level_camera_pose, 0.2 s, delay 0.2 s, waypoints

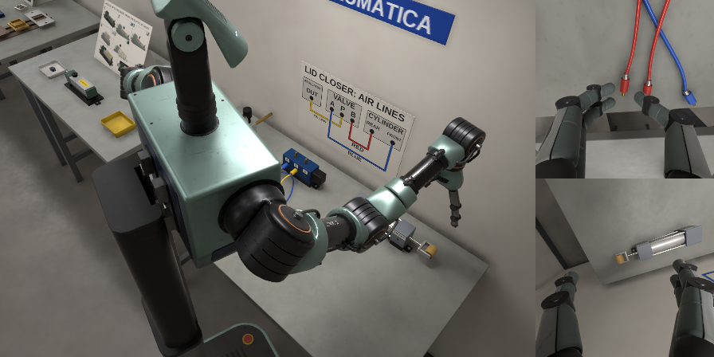R 443 871 726, 0 100 0, -48 0 88, 126, tips 0 -75 146, 12 74 147, -12 74 147. L -304 1109 1292, -2 100 4, -80 1 -60, 26, tips 0 22 145, 12 -21 147, -12 -21 147. Base. Camera 1173, -1 73 68, 100 1 0
R611718432500600500452500588126t500500500i500500500m500500500 L424777573498600504420501440026t500500500i500500500m500500500 B500500500

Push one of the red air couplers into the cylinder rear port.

R611718431500600500452500588126 L424779573500600500420500440025m500499500
